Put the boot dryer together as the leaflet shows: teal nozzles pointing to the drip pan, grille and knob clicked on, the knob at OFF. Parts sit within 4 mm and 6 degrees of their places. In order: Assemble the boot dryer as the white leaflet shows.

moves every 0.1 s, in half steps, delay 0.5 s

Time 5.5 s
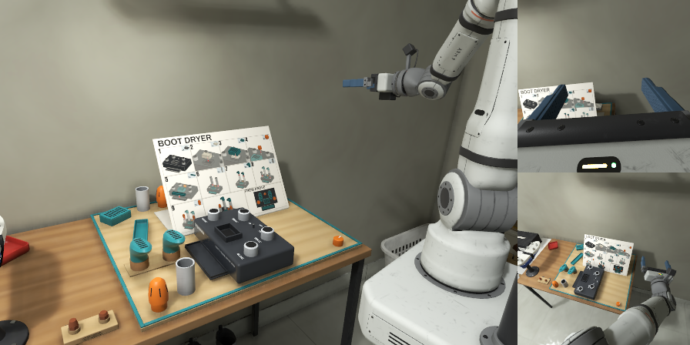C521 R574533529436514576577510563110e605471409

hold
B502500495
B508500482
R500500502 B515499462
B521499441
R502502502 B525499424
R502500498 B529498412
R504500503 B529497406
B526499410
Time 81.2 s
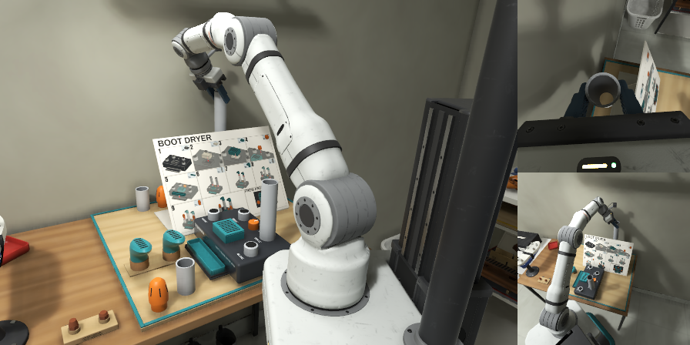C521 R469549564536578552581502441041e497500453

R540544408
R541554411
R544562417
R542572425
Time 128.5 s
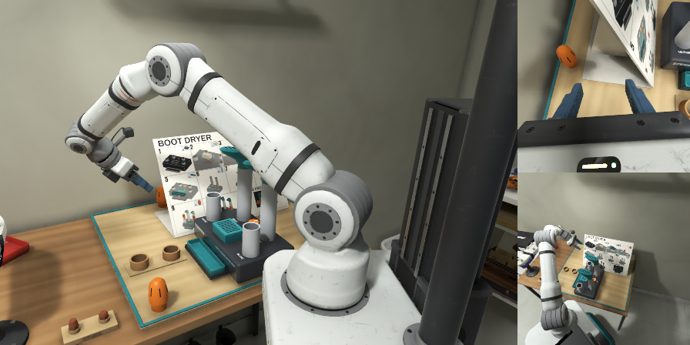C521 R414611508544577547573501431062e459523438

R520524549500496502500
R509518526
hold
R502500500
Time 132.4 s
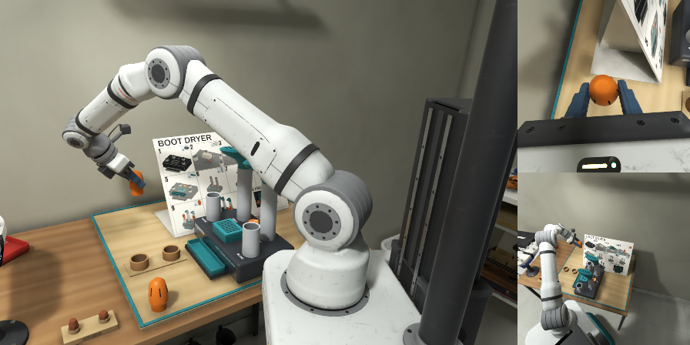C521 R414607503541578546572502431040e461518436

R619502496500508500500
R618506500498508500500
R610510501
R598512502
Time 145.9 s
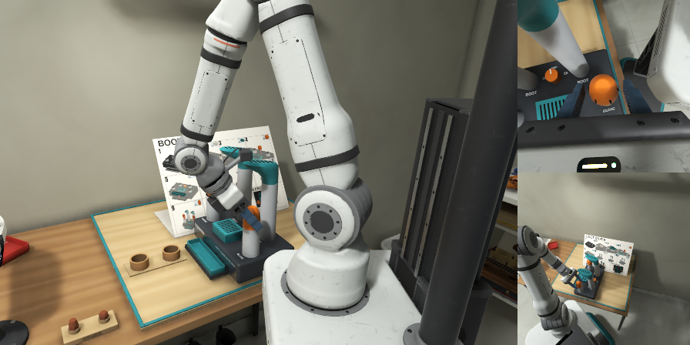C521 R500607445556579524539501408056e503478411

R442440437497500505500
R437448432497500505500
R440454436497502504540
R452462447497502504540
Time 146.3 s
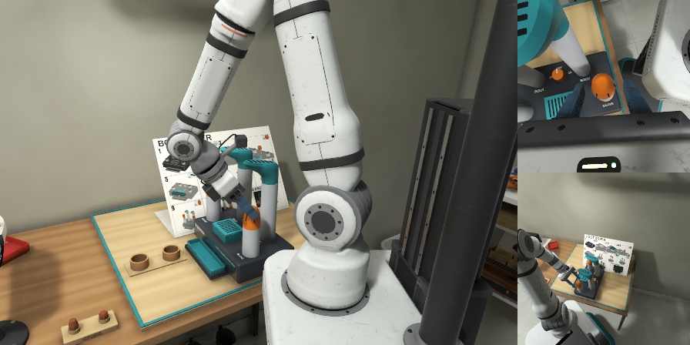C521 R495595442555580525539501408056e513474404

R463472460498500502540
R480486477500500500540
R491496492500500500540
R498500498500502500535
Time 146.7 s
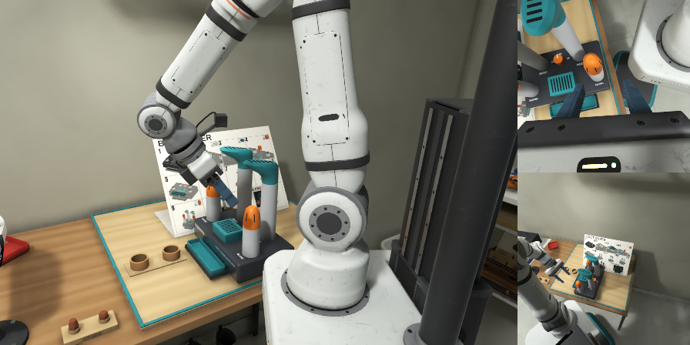C521 R483584430552582524539502408056e518473398

hold
R500500500500500500500
hold
hold
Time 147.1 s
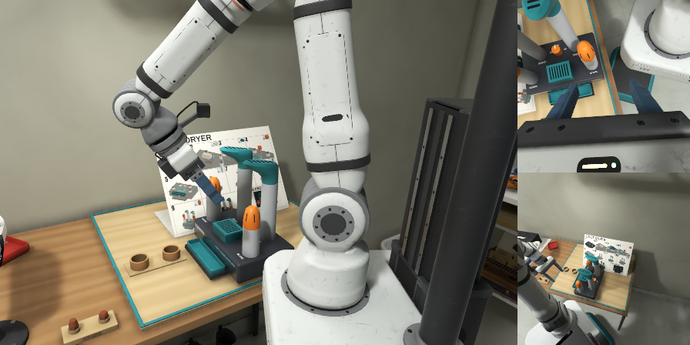C521 R478580424552582523539502408079e518473397

hold
hold
hold
hold
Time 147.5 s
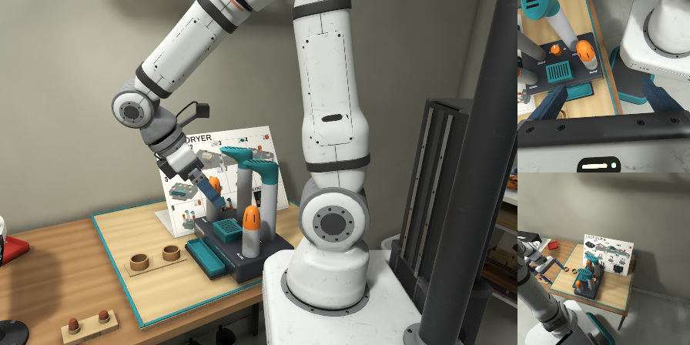C521 R478580424552582523539502408110e518473397

hold
hold
hold
hold
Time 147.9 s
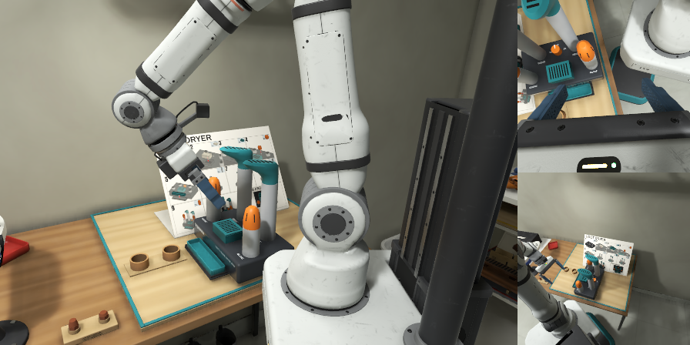C521 R478580424552582523539502408110e518473397

hold
hold
hold
hold
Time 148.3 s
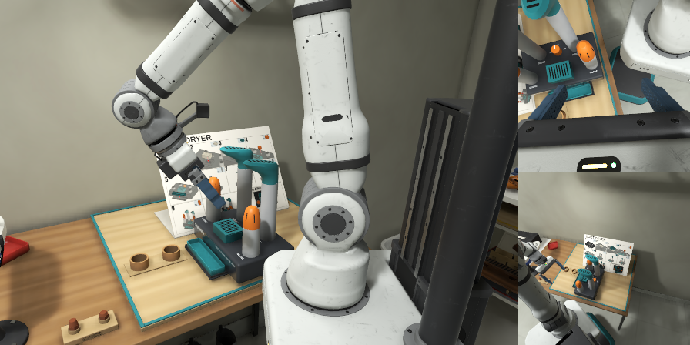C521 R478580424552582523539502408110e518473397

done
